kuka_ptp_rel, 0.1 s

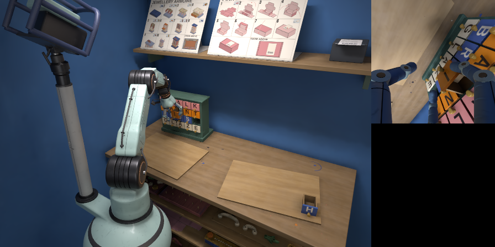R joints -27 40 69 -13 51 33, 616 282 204, 30 0 -95, 95 1 30, 71, tips 0 -43 146, 38 22 147, -38 22 146. Torso joints 307. Base. Camera -457 -600 871, 71 52 -47, 56 -82 -6

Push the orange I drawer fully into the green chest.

PTP_REL {A1 0.54, A2 -0.90, A3 2.75, A4 -1.67, A5 -3.11, A6 2.00}
GRIP(70.2)
